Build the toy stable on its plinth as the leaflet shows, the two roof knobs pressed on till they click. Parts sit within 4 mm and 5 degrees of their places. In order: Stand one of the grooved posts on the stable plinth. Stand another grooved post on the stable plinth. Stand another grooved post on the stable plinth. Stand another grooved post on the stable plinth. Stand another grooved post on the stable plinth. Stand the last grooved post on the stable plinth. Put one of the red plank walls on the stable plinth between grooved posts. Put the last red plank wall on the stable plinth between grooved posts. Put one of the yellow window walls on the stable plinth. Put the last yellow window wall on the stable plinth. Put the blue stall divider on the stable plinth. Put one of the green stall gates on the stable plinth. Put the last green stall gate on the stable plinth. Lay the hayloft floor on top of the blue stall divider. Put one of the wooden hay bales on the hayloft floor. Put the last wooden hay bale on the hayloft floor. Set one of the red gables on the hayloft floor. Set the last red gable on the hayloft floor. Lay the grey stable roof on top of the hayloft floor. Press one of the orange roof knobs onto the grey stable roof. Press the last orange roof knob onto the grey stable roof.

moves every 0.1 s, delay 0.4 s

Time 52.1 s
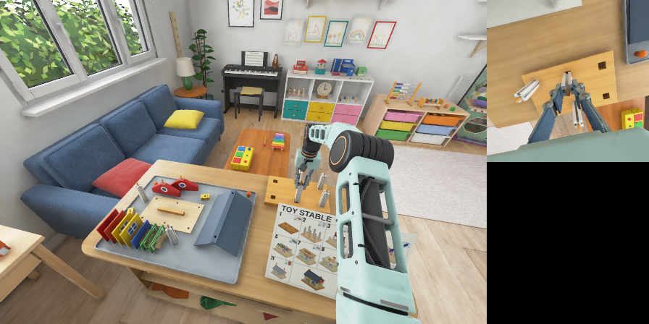C540 R565668411500600500403500523023e556565330

R500504500
R500505500
R500505500
R500505500
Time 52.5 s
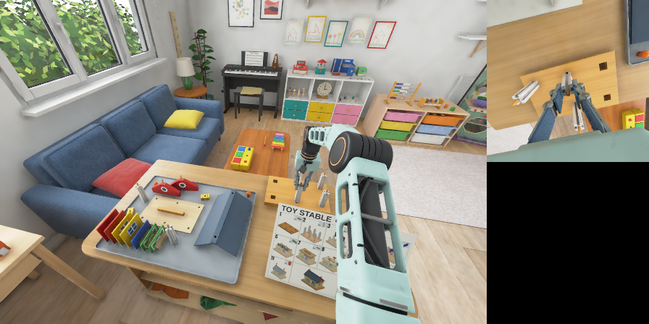C540 R565671411500600500403500523023e556566330

R500505500
R500504500
hold
hold
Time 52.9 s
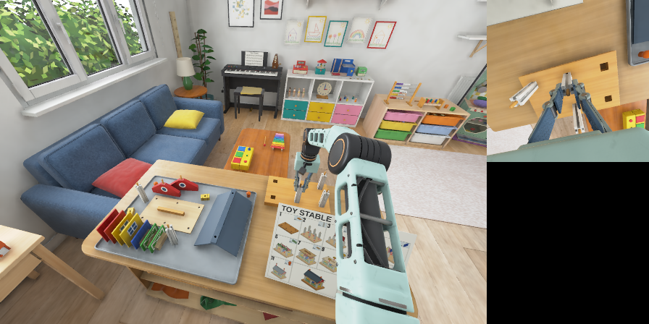C540 R565673411500600500403500523023e556567331

R500501500500500501512
hold
hold
hold
R500495500
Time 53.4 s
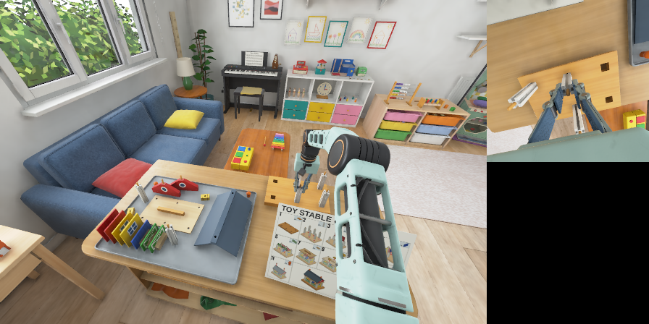C540 R565674411500600500403500523023e556568331

R500488500
R498477500
R496465499
R486460498500501500500
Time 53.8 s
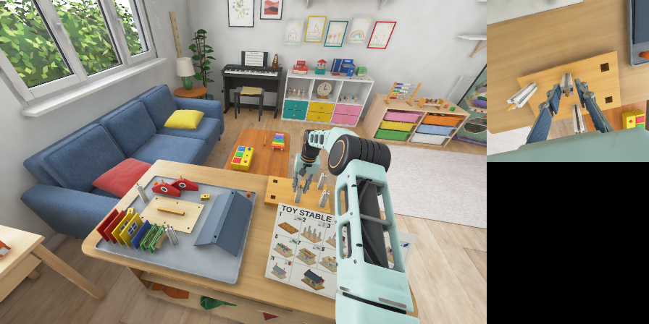C540 R565674411499600500403499523035e557569331

R470466497500503500500
R457477496501504499505e480476491
R450487494505504498500e477471488
R447494493507504497500e473472487
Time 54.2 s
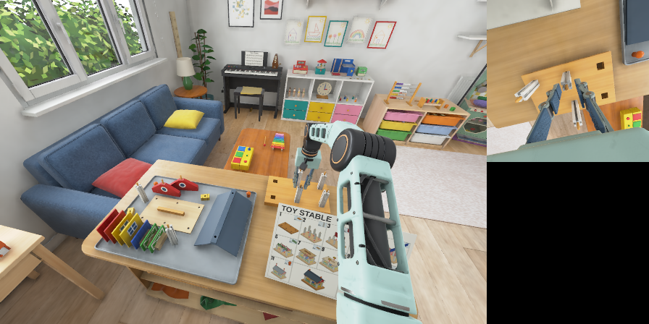C540 R564664410500600501403499523035e556563329

R445497493508505497500e469476488
R444498494508505498500e466480488
R444498494508505498500
R446498494508505497500
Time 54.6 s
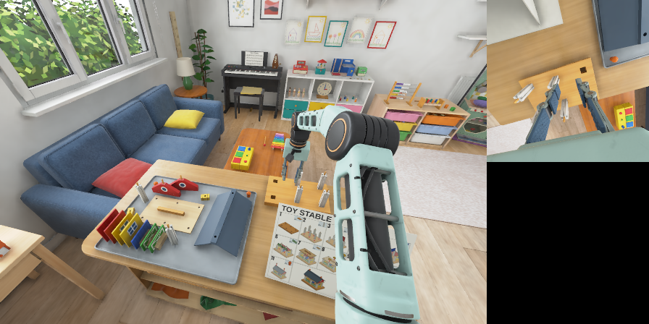C540 R544653408502600506404500528040e544548323

R445499494508504497500
R445499494508504497500
R445498494508505496500
R445498494508505496500
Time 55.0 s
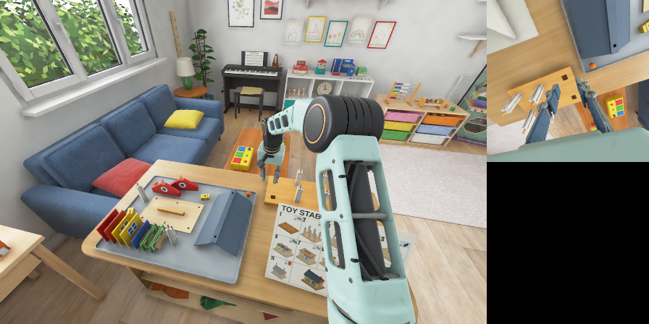C540 R523652406506598516406500535040e533542319

R444499494508504496500
R446499494506504497500
R444499493504505498500
R445499494502505498500
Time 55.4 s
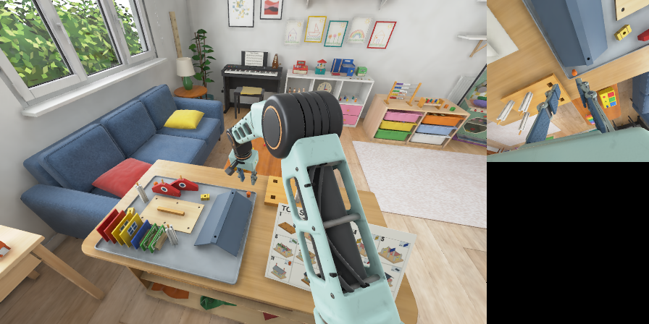C540 R499652403512595528409500542040e514539314

R444499494501504499500
R445501494501504500500
R447505493501505500500
R456512494500504500500
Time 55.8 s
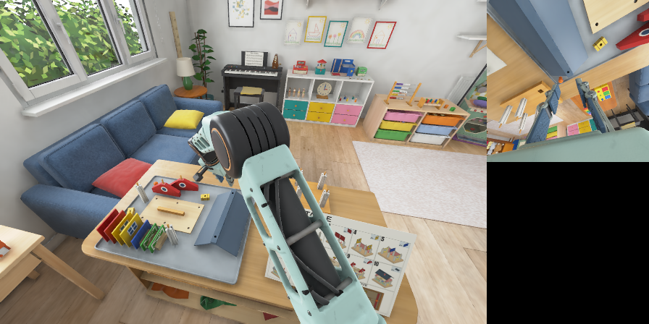C540 R474651401519592535412500548040e496543309

R468520496500502501500
R482521499500501501500
R492516500
R498509500
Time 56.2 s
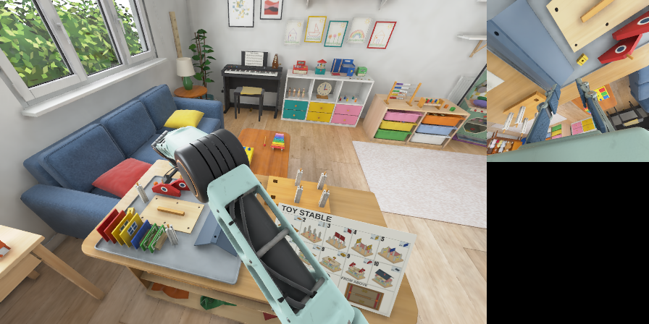C540 R451652398522591534416500554040e483555308

R500504500
hold
hold
hold
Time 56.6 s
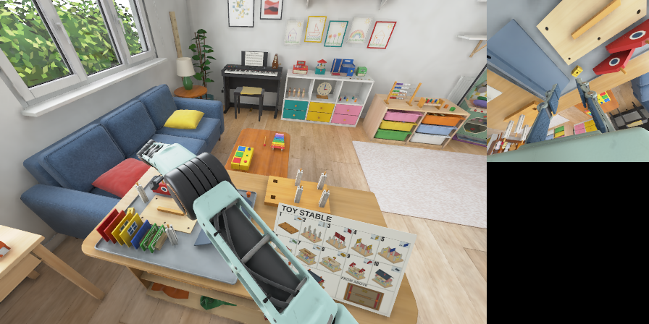C540 R441660397523592533417500556040e477566309

B500502500
B500506500
B500510500
B500514500
B500518499
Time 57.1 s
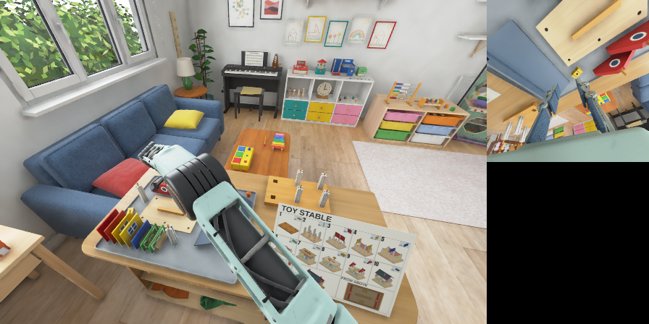C540 R441661397523592533417500556040e477566309

B500521499
B500525500
B501528500
B501530499
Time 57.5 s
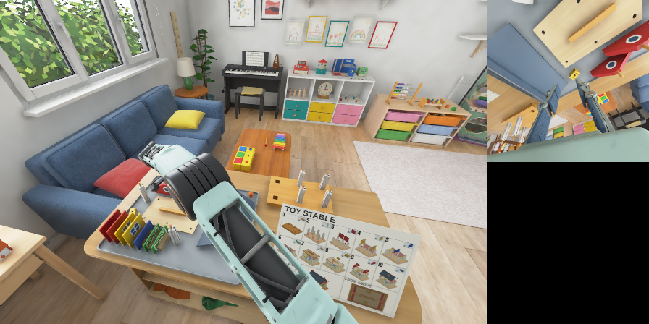C540 R441661397522592533417500556040e477566310

B500532499
B500534499
B500536499
B501538499
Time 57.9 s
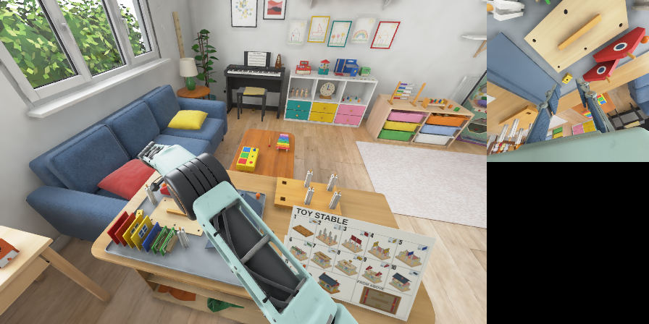C540 R441660397522592533417500556040e477566310

B501538500
B500538500
B500538499
B500538499
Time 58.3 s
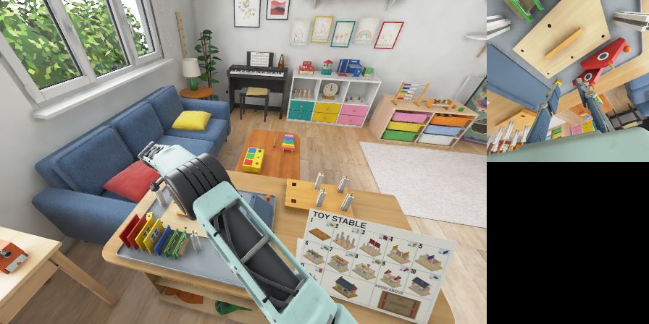C540 R441661397522592533417500556040e477566310

B500536499
B500535499
B501533499
B501531500
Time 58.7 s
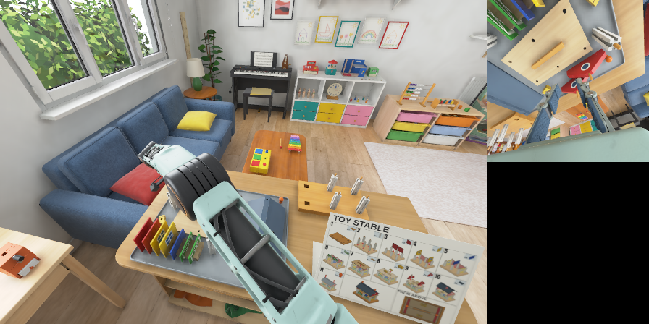C540 R441660397522592533417500556040e477566310

B500528500
B500525499
B500522499
B500519500
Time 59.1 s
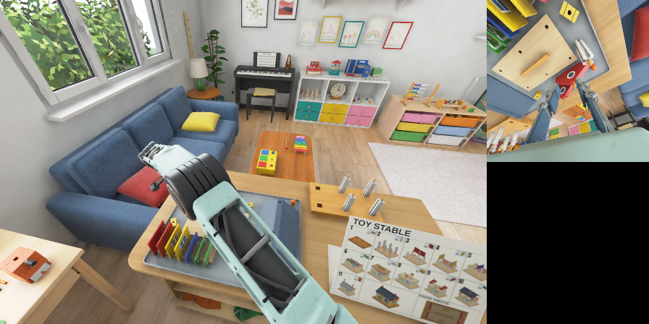C540 R441661397523592533417500556040e477566310

B500515500
B500511500
B500507500
hold
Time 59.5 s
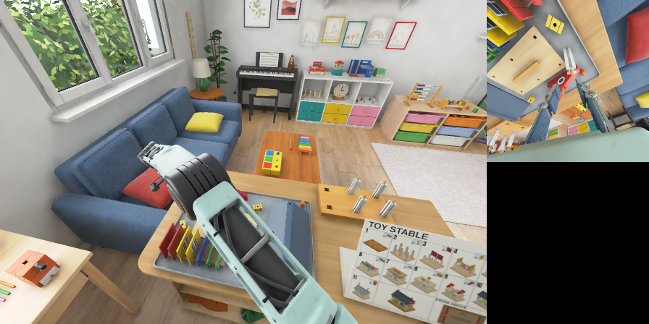C540 R441661397523592533417500556040e477566309

hold
hold
R501501499500502500500
R501503498500504500500
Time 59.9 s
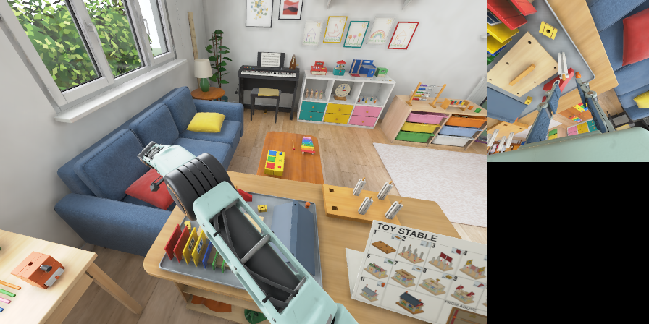C540 R441661397523592533417500556040e477566309

R501506497500507500500
R501508497500508500500
R501516497500505500500
R501522499
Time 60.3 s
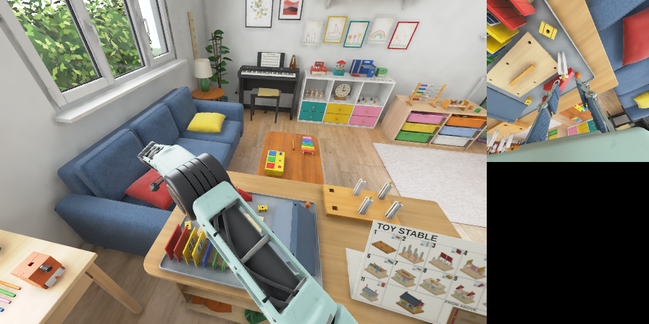C540 R441661396523592533418500558040e477567310

R501524500
R500522500
R500516500
R500510500
